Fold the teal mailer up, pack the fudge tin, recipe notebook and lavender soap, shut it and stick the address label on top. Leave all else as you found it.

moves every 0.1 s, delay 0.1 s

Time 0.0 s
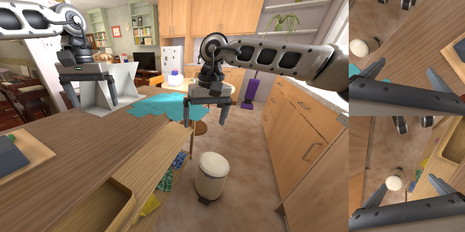C529 R524550329500600500400500490110e586508294 L435536337500600500400500491110e405494273 E494529

hold
E508501
E528504
E557509
E589514
E618519
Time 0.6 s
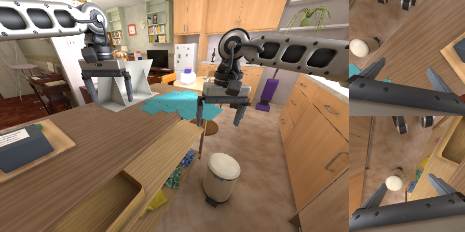C531 R543550322500600500400500510110e598507276 L458536347500600500401500510110e416494290 E505530

E640522
E653524
E656525
E649524
E633521
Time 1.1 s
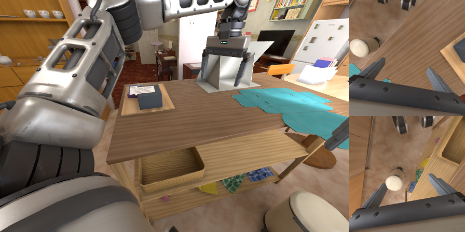C538 R599547262500600500437500578110e604504191 L557533340500600500438500578110e487491330 E551538

E608517
E577512
hold
hold
hold
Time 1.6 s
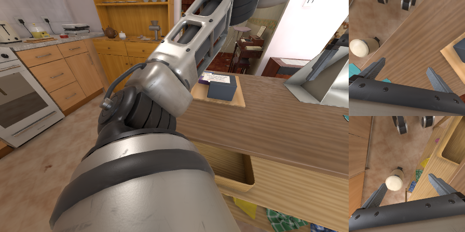C542 R605545220500600500474500596110e581502152 L598531308500600500474500597110e529489327 E574541

hold
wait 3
R500499500 L500499500
R500496500e500496500 L500496500e500496500
R500490500e500490500 L500490500e500490500
R500484500e500484500 L500484500e500484500
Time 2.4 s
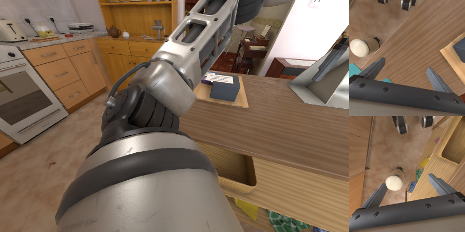C542 R605545219500600500474500597110e580502152 L598531307500600500474500597110e530489327 E574541

R500479500e500480500 L500479500e500480500
R500475500e500477501 L500475500e500477499
R500474500e500477501 L500474500e500477499
R500476500e500477501 L500476500e500478499
R500478500e500478500 L500478500e500479499
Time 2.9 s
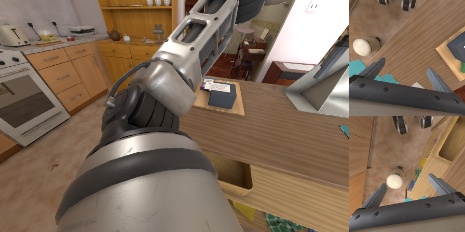C542 R605543219500600500474500597110e580502152 L598529307500600500474500597110e530489326 E574541

R500481500e500480500 L500480500e500480500
R500481500e500480500 L500480500e500480500
R500481500e500480500 L500482500e500480501
R500480500e500480500 L500481500e500480501
R500480500e500480500 L500480500e500480500
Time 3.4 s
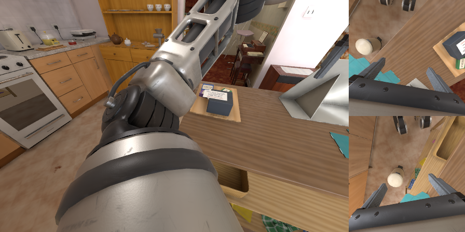C542 R605543219500600500474500597110e580502152 L598530307500600500475500597110e530489326 E574541

R500480500e500480500 L500480500e500480500
R500479500e500480500 L500479500e500479500
R500479500e500479500 L500479500e500479500
R500480500e500479500 L500479500e500479500
R500480500e500480500 L500480500e500479500
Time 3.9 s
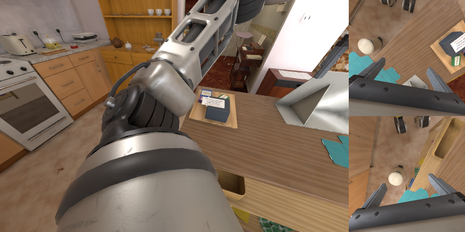C542 R605543219500600500474500597110e580502152 L598529307500600500474500597110e530489326 E574541

R500482500e500481500 L500482500e500480501
R500486500e501482499 L500486499e500482502
R500492500e500488499 L500492500e500488502
hold
hold
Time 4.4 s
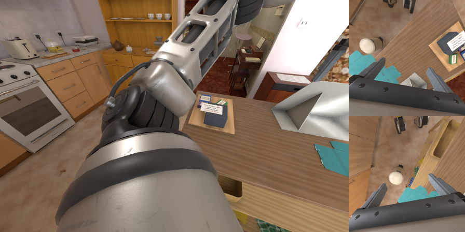C542 R605546219500600500474500597110e581502152 L598531307500600500474500597110e530489327 E574541

hold
hold
hold
L501494526501481497468
L501488552502463494500
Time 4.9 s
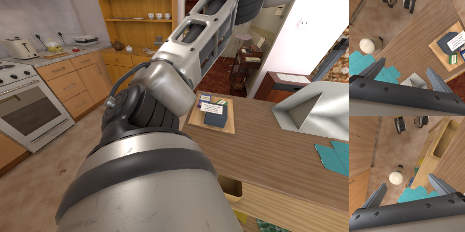C542 R604545219500600500474500597110e580502152 L598530311501600501464500593109e529489328 E574541

L497487563502456493500
L493488562502455494500e483497511
L489489561502455494500e483497510
L486490562502456494500e483499510
L481493562501456494500e483501510
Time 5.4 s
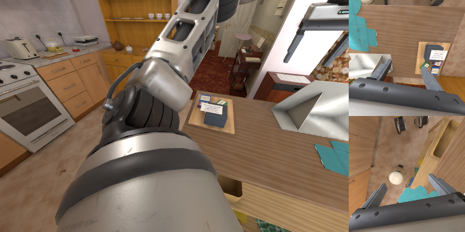C542 R605545219500600500474500597110e581502152 L595524345510599509407506536078e520489334 E574541

L477494560501455494500e484505512
L473496558500455494500e484509514
L469498557500456494500
L465500555500456494500e483510514
L462501553500455495500e484512512
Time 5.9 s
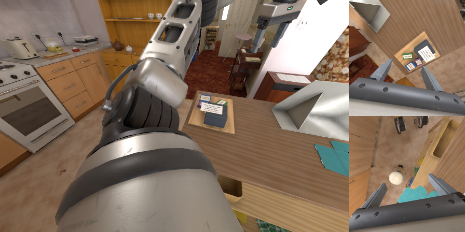C542 R605545219500600500474500597110e581502152 L579522377510598517412517455078e511493342 E574541

L459503550500455495500e485509511
L456505548500456495500e484509510
L452507545500456495500e483511511
L450509542500456496500
L448511538500456496500
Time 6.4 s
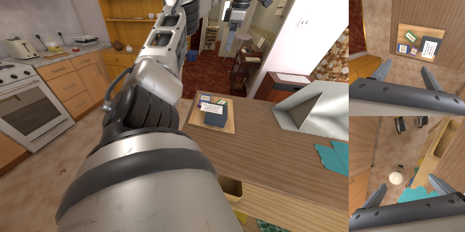C542 R605545219500600500474500597110e581502152 L555525403502598521477521405078e503498347 E574541

L446512535500456497500
L444514532500456497500
L447515526500459498500
L467509515501475499500
L489503505501491500500
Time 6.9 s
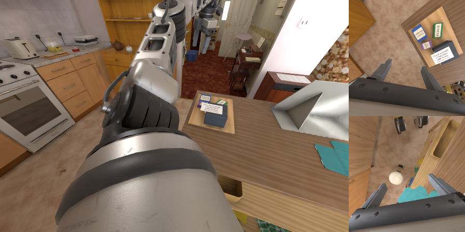C542 R605545219500600500474500597110e581502152 L529532418492598519546520414078e496503351 E574541

hold
hold
hold
hold
B500500497
B500500488
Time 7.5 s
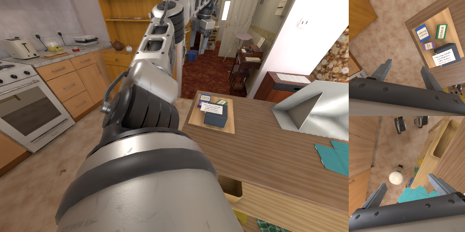C542 R605545219500600500474500597110e580502152 L529532418492598519547521414078e496503351 E574541

B500500474
R500500499 L502499500 B500500461
L502499499 B500500450
R500500499 B500500440
R500500499 L500500500 B500500432
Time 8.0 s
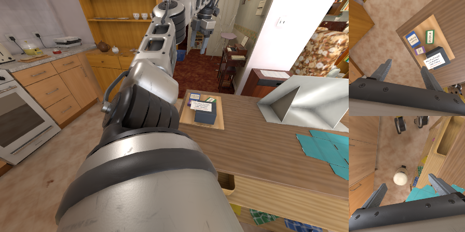C542 R604545219500600500474500597110e579502149 L529532418492598519547521414078e499503350 E574541

L501500500 B500500428
B500500426
B500500426
B500500428
B500500434
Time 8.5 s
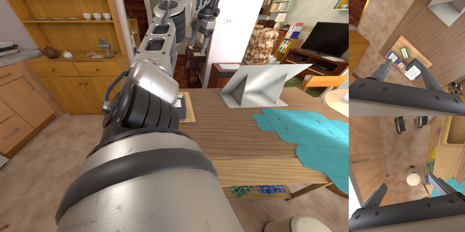C542 R604545219500600500474500597110e578502149 L529532418492598519547521414078e500503350 E574541

B500500442
B500500452
B500500464
L498500501 B500500477
B501500490
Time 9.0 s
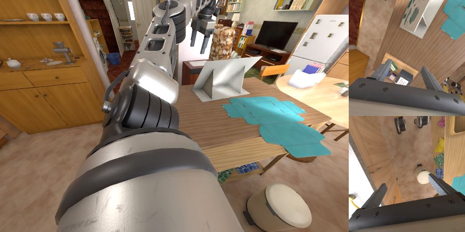C542 R604545219500600500474500597110e580502151 L529532418492598519547521414078e497503351 E574541

R500499502 L498500501 B508500498
B523500500
R502501501 B539500500
L504502500 B548500500
B548500499
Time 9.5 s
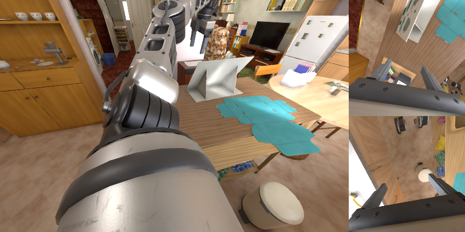C542 R605545219500600500474500597110e583502153 L529532418492598519547521414078e498503352 E575541

B541500499
B526500500
hold
hold
hold
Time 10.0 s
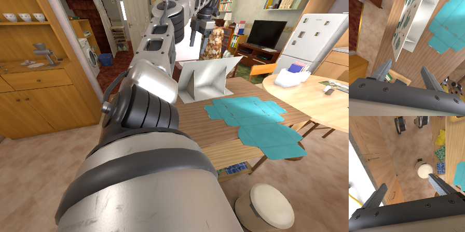C542 R604545219500600500474500597110e580502152 L528532418491598519547521414078e495503351 E574541

hold
hold
hold
hold
L525511492500504494500
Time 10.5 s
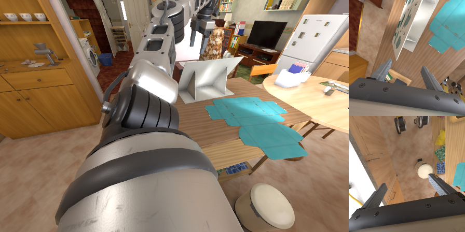C542 R605545219500600500474500597110e581502152 L529532418492598519547521414078e495503351 E574541

L550522484500507489500
L558528480500509487500
L557529481500509486500
L552534482500508486500
L548539484500508486500
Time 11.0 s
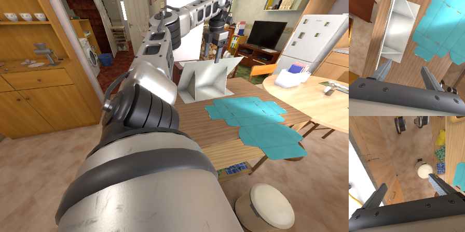C542 R605545219500600500474500597110e581502152 L554545409514597519538512408078e493510353 E574541

L541543486500508486500
L534545488500508487500
L530546490500507488500
L527548491500506489500
L526549491500507489500
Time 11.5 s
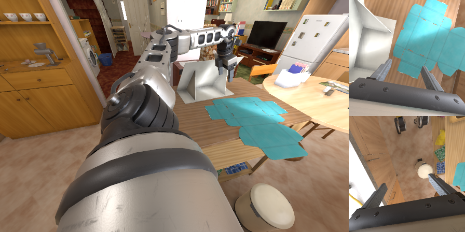C542 R605545219500600500474500597110e581502152 L574569402538591515527505404078e492520355 E574541

L525549491500507489500
L524549492501507489500
L524549492501506489500
L525548492500506489500
L523545492500506490500
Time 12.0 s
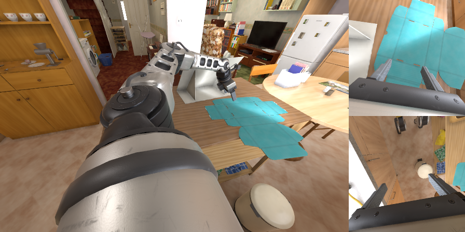C542 R605545219500600500474500597110e581502152 L587595397556582509516500401078e499530355 E574541

L514529495501504494500
L504511499
hold
hold
hold
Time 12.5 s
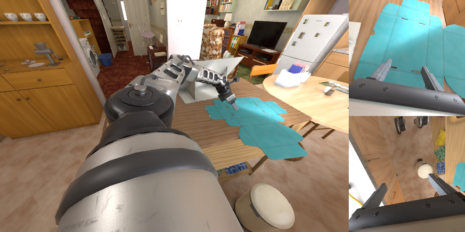C542 R605545219500600500474500597110e581502152 L592605395562578507511500401078e502535354 E574541

L501512501
L502522502
L502522501
L501515501
L500512500
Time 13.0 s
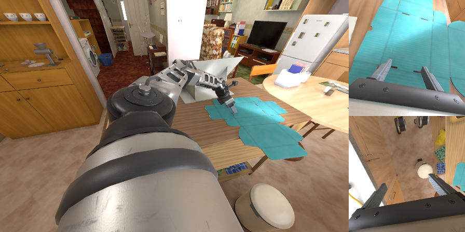C542 R605545219500600500474500597110e580502152 L592613396562578507511500401078e506540353 E574541

L500511500
L500507500
hold
hold
L500504500500500501461
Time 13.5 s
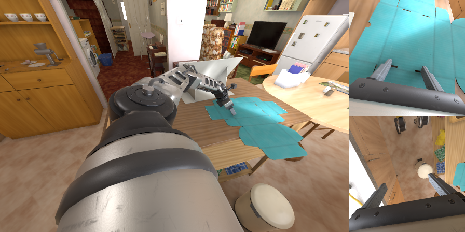C542 R605545219500600500474500597110e581502152 L593615396563577507511500401078e507542352 E574541

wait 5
L500504499500501501504
hold
hold
hold
hold
L491504492500500502500
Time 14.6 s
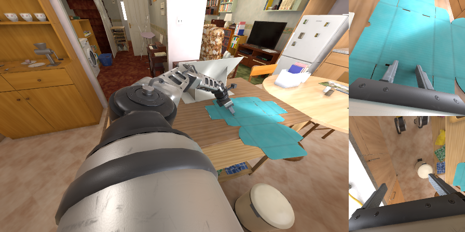C542 R605545219500600500474500597110e581502152 L593615396563577507511500401047e507542352 E574541

L481504485500499503500
L473504480500498503500
L468505477499498504500
L463505472499498504500
L459506468498498505500
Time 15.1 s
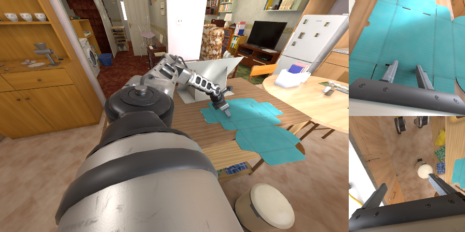C542 R605545219500600500474500597110e581502152 L579615387559580510516501401047e491533356 E574541

L457506465498497505500
L457506465498496505500
L456506466499496504500
L456506467499495504500
L454506468499495504500e459500489
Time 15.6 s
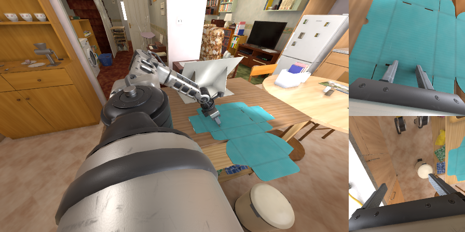C542 R605545219500600500474500597110e581502152 L558615370553584513524500403047e468532354 E574541

L453506469498496505500e461497488
L452506471498496505500
L453506472498496506500
L451506473498496506500
L450506475498497506500
